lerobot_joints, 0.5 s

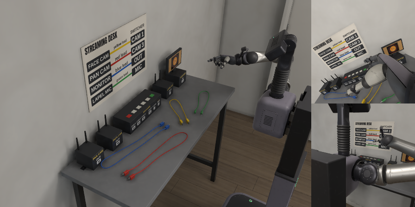R joints 158 76 61 143 69 43 -38, 406 -53 351, 37 90 -23, 92 -39 -2, 61, tips 13 -11 103, 13 89 104, 5 37 65, -8 33 60. Torso joints 756. Base. Camera -182 1466 1164, 45 -70 -56, -84 -54 0
{"j1.pos": 158.2, "j2.pos": 76.4, "j3.pos": 60.9, "j4.pos": 142.9, "j5.pos": 69.0, "j6.pos": 42.6, "j7.pos": -37.6, "grip.pos": 75, "thumb_x.pos": 12.7, "thumb_y.pos": -10.5, "thumb_z.pos": 103.2, "index_x.pos": 12.9, "index_y.pos": 88.6, "index_z.pos": 104.0, "middle_x.pos": 4.7, "middle_y.pos": 37.1, "middle_z.pos": 64.5, "ring_x.pos": -8.5, "ring_y.pos": 33.5, "ring_z.pos": 60.0, "t1.pos": 756.2, "forward.pos": 0.0, "left.pos": 0.0, "turn_left.pos": 0.0}

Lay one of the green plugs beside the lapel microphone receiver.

{"j1.pos": 148.1, "j2.pos": 79.3, "j3.pos": 57.1, "j4.pos": 140.6, "j5.pos": 77.1, "j6.pos": 36.3, "j7.pos": -65.5, "grip.pos": 50, "thumb_x.pos": 12.8, "thumb_y.pos": 3.5, "thumb_z.pos": 97.5, "index_x.pos": 12.9, "index_y.pos": 72.3, "index_z.pos": 94.3, "middle_x.pos": 4.8, "middle_y.pos": 36.7, "middle_z.pos": 63.4, "ring_x.pos": -7.9, "ring_y.pos": 33.5, "ring_z.pos": 55.8, "t1.pos": 757.2, "forward.pos": 0.0, "left.pos": 0.0, "turn_left.pos": 0.0}
